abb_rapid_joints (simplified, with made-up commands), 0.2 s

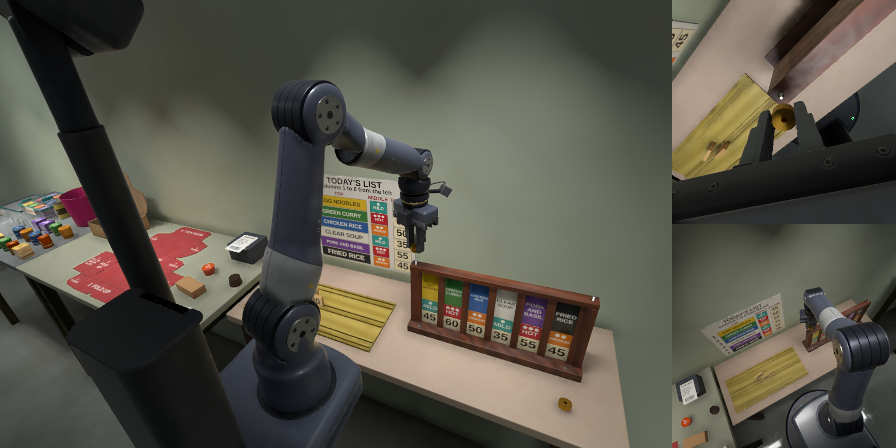R joints 16 26 90 -1 64 -169, 466 -119 270, 0 -1 -100, -46 -89 1, 24. Torso joints 528. Base. Camera -293 -367 764, 75 48 -46, 49 -87 -11
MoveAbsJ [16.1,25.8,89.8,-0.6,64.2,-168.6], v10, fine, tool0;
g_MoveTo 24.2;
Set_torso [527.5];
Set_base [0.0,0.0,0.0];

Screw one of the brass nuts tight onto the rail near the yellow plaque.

MoveAbsJ [16.2,26.2,89.0,-0.2,64.5,-169.3], v30, fine, tool0;
g_MoveTo 0.2;
